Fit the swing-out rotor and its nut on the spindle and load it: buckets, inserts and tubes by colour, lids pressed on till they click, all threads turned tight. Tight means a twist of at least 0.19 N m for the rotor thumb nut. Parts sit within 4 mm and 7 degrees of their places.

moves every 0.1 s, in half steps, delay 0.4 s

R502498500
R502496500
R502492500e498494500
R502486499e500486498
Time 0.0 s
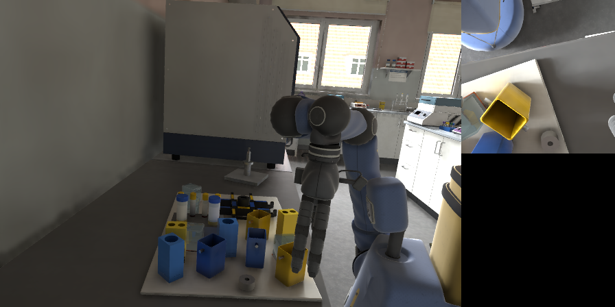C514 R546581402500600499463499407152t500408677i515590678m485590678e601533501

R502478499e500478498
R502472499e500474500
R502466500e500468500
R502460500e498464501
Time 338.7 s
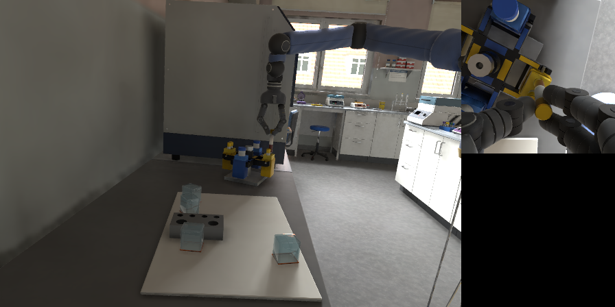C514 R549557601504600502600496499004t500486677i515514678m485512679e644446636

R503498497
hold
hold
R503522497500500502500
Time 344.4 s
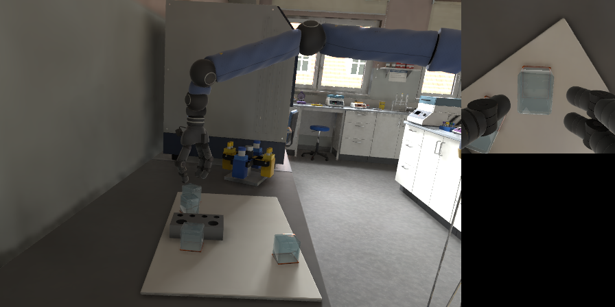C514 R473590525500600500561500579058t500459677i515539678m485539678e571463557

R504508499t500512500i500487500m500488500
Rt500501500i500498500m500499500
R502498499t500506498i500495498m500496499
Rt500516495i500489496m500489497
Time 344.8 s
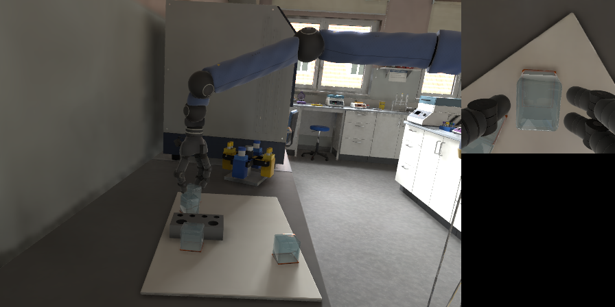C514 R472601524501600500560500580054t500461677i515537678m485538678e570470555

R502498499t500525491i500482494m500482494
hold
Rt500524491i500480494m500481494
R502492499t500524492m500481495
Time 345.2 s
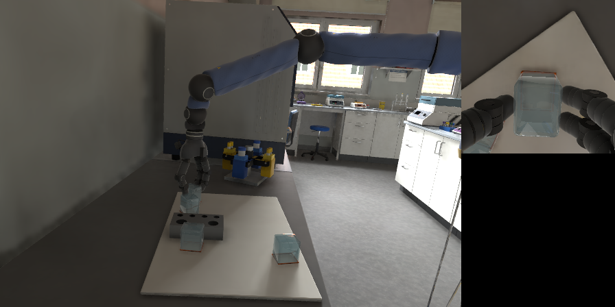C514 R473601525500600500560500580043t500466677i515531678m485532678e570470555

R502472499
R504448499
R504420499
R506402501
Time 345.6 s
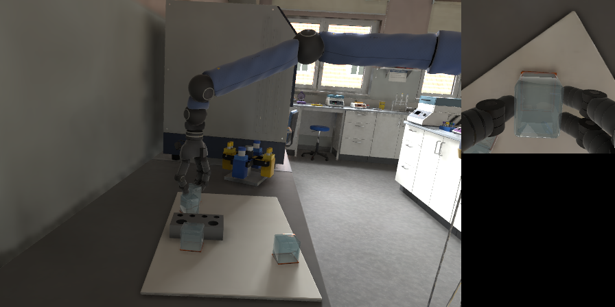C514 R472601525500600500560500580040t500468676i515531678m485531678e570470555

R507404506500504500500
R509416514500508500500
R511430523500510498500
R515440532500514498500
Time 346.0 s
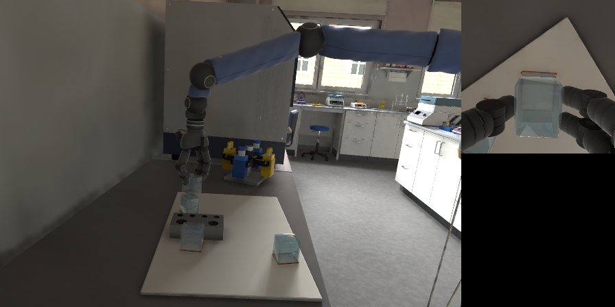C514 R472589525500600500561500580040t500468676i515531678m485531678e571464557

R519446540500518498500
R521450550500522500500
R523452557500524500500
R529460567500528498500
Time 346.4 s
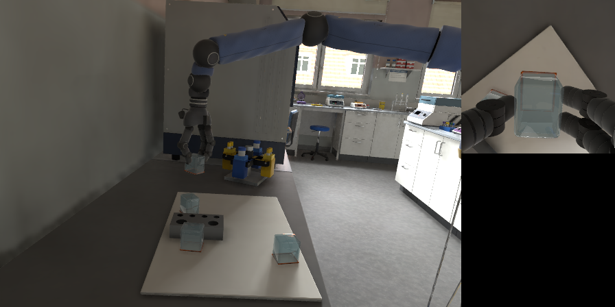C514 R475571530500600500566500575040t500468676i515531678m485531678e575452564

R531466575500532498500
R534472582500536500500e529496552
R536480591500538500500e535498558
R538484598500542500500
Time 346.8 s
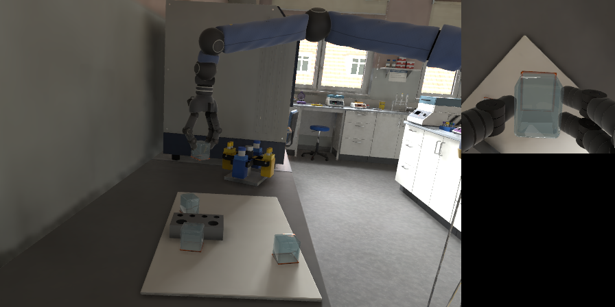C514 R478563540499600500577500564040t500468676i515531678m485531678e579448573

R541488604500546498500
R542492609500546498500
R543496611500546500500e542508555
R545496614500548500500e544494550
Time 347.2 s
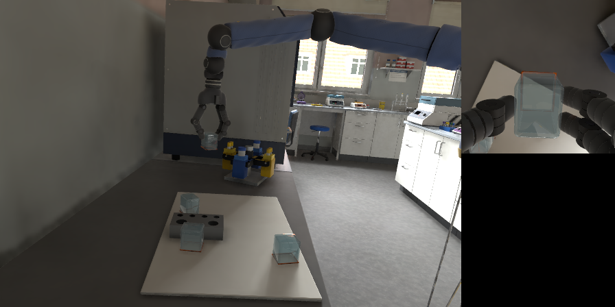C514 R486558562499600500593501536040t500468676i515531678m485531678e590446590

R545494614500548500500e541498545
R543494611502548500500
R544500609502548499500
R539500602500544498500
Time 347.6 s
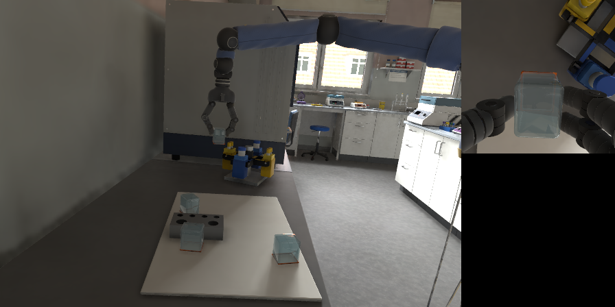C514 R494557584500600500600500506040t500468676i515531678m485531678e598447601

R530502579500532500500
R521502550502522500500
R512498519
hold
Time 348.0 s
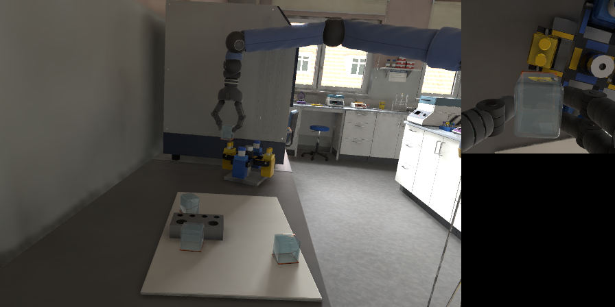C514 R504557611500600500594500467040t500468676i515531678m485531678e611448614

R503496497
hold
hold
hold
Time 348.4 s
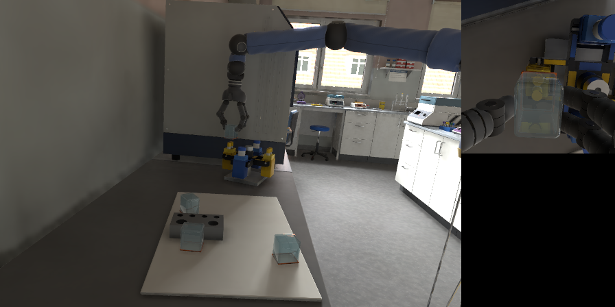C514 R506558618500600500591500458040t500468676i515531678m485531678e614449617

R501512496500504502500
R501530494500508502500
R501544496
R500546498e484522490
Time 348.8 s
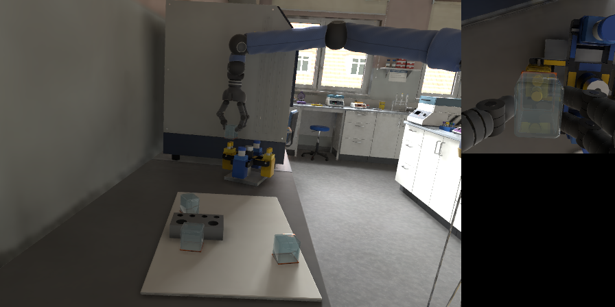C514 R507558618500600500591500458040t500468676i515531678m485531678e614449617

R503538497
R503522497
R505508497
hold
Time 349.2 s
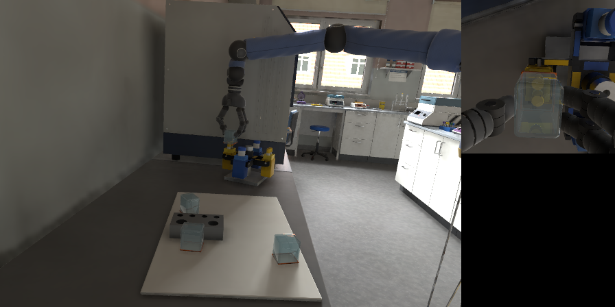C514 R506568618500600500589500455040t500468676i515531678m485531678e613453617

hold
hold
R500504498
R500508498
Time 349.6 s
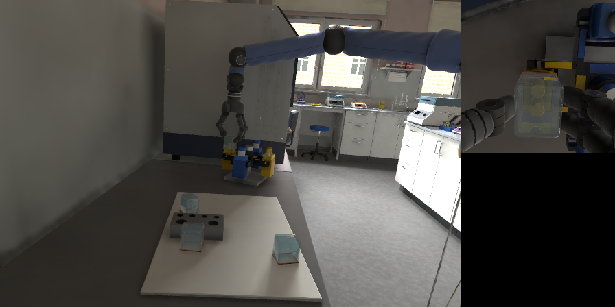C514 R506571618499600500589501455040t500468676i515531678m485531678e613455617

R502508499
R502506499502502500500
R505506497
R503506497
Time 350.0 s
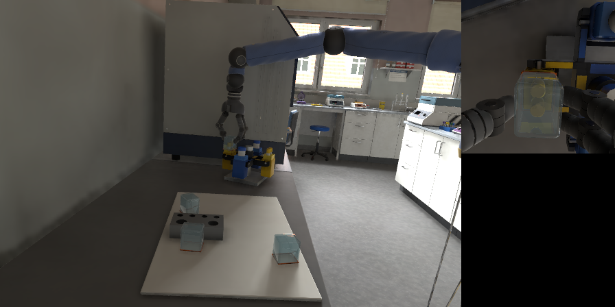C514 R506572618499600500589501455040t500468676i515531678m485531678e612455617

R502506499
R502510499
R502514499
R502518499
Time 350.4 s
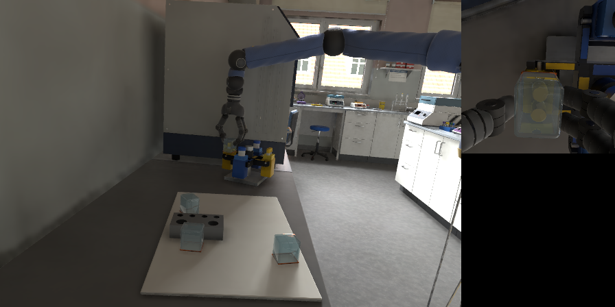C514 R506574618499600501589501454040t500468676i515531678m485531678e612456617

hold
hold
hold
hold
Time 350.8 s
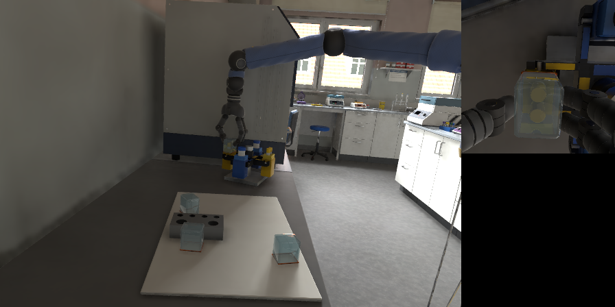C514 R506575618499600501589501454040t500468676i515531678m485531678e612457617

hold
R505508497
R505500497
R503496497
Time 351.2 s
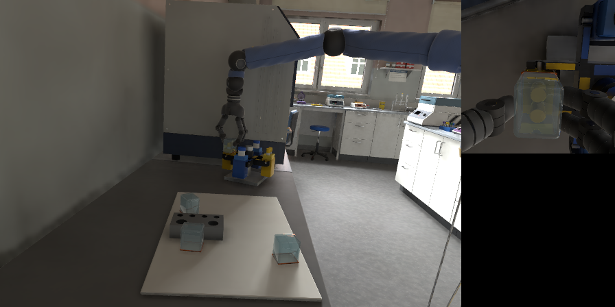C514 R506575618499600501589501454040t500468676i515530677m485531677e611457616

R503492497
R503492497
R503492497
hold
hold
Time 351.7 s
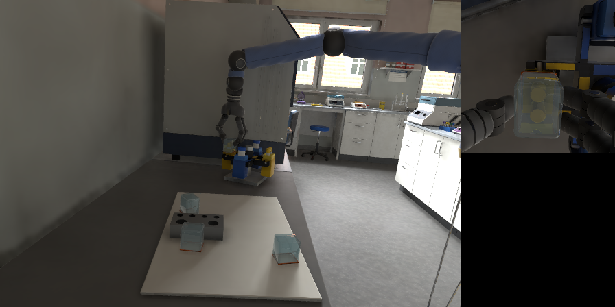C514 R506574618500600501589501454040t500468676i515531678m485531678e612457617

R503494497
hold
R503498497
R503500497t500518494i500485496m500486496
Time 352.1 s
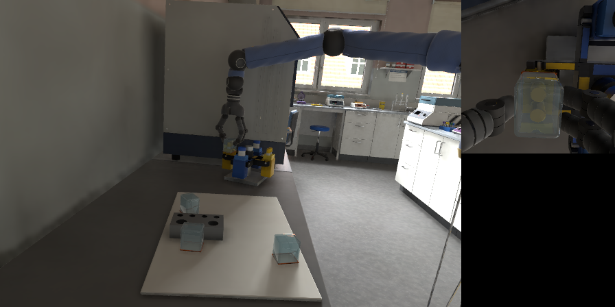C514 R506574618500600501589501454040t500468676i515531678m485531678e612456617

Rt500506499i500495499m500495499
Rt500499500i500501500m500501500
Rt500498500i500502500m500502500
Rt500497500i500503500m500503500
Ri500503500m500503500
